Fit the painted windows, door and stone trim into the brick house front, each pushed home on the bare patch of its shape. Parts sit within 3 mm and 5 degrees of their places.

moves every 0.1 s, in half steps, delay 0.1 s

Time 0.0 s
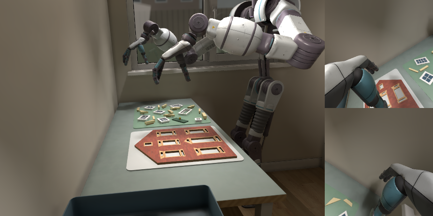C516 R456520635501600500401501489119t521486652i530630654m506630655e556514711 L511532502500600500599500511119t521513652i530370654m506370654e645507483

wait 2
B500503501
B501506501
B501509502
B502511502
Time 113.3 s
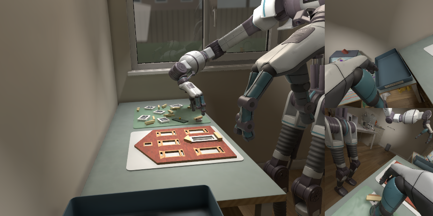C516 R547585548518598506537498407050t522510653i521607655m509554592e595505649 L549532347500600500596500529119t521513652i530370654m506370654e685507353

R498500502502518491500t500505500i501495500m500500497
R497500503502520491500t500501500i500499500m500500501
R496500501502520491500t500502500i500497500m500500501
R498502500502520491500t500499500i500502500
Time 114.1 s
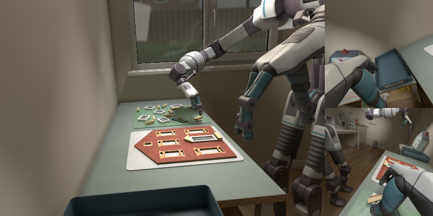C516 R547585548532595502511499401046t522513654i522603655m509554593e597504651 L549532347500600500596500529119t521513652i530370654m506370654e685507353

R498502502500520492500
R498500502500520490500
R498500502500518490500
R498500502498518492500
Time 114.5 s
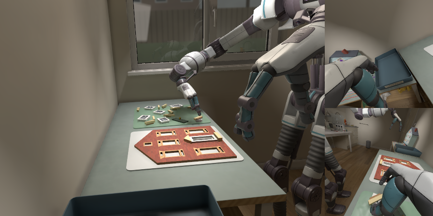C516 R547585549538593498497499400046t522513654i522603655m509554593e598503652 L549532347500600500596500529119t521513652i530370654m506370654e685507353

R498502502498520492500
R498502502498520490500
R498502502498518490500
R497500503498518492500
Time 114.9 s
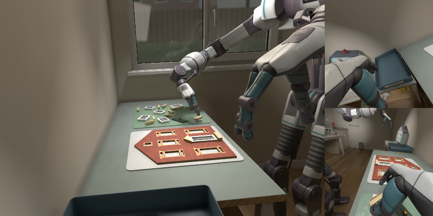C516 R547585549543590491483499401046t522513654i522603655m509554593e600502654 L549532347500600500596500529119t521513652i530370654m506370654e685507353

R497500505498520492500
R499502504498520490500
R501502504498520490500
R498502502496518493500
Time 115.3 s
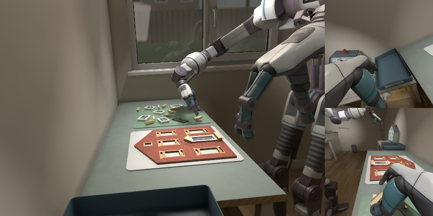C516 R546585549547587484470499405046t522513654i522603655m509554593e602501656 L549532347500600500596500529119t521513652i530370654m506370654e685507353

R498502502496518493500
R498502502496520491500
R499500504496520493500
R501502504496520493500
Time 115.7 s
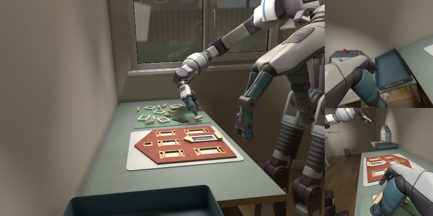C516 R546585549550583476457499409046t522513654i522603655m509554593e605500658 L549532347500600500596500529119t521513652i530370654m506370654e685507353

R501502504494518493500
R500502502494518491500
R499502504494520493500
R499504504494520493500
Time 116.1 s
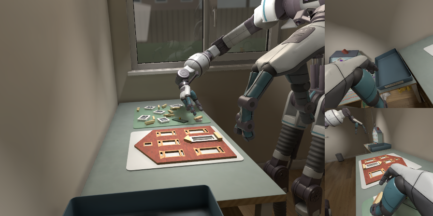C516 R546585550550579466446499416046t522513654i522603655m509554593e608498660 L549532347500600500596500529119t521513652i530370654m506370654e685507353

R499504504494520493500
R501504504494518493500
R501502504494520493500
R501506504492522492500e512490510
